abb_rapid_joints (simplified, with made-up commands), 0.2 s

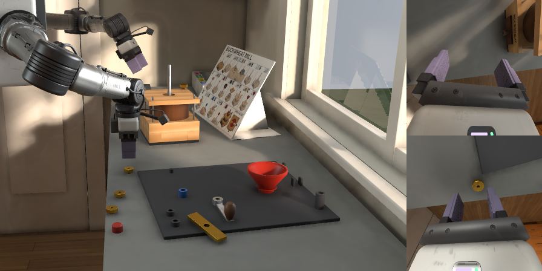R joints 66 87 -93 135 69 -72 63, 296 -386 63, 0 0 -100, -19 -98 0, 50. L joints 81 53 -83 131 62 -75 53, 466 165 200, 45 -23 -87, -45 -89 0, 94. Torso joints 351. Base. Camera -19 -1810 563, 34 89 -30, 94 -35 2
T_ROB_R: MoveAbsJ [66.0,87.4,-93.4,135.4,69.1,-72.0,62.5], v10, fine, tool0;
T_ROB_R: g_MoveTo 49.6;
T_ROB_L: MoveAbsJ [80.8,52.9,-82.9,130.8,61.9,-74.5,53.4], v10, fine, tool0;
T_ROB_L: g_MoveTo 94.0;
Set_torso [351.1];
Set_base [0.0,0.0,0.0];

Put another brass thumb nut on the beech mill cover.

T_ROB_R: MoveAbsJ [64.5,88.2,-94.4,134.4,67.6,-69.7,61.8], v80, fine, tool0;
Set_base [0.1,0.0,0.0];
